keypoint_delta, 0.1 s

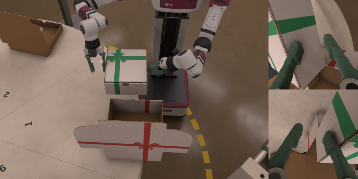R -184 1039 769, 12 92 -37, 99 -13 -1, 42. L 86 1052 760, -59 76 26, 79 61 0, 42. Camera 1272, -1 85 53, 100 1 0

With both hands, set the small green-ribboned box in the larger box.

R503487500499500499508497500 L496487501503502499496497500
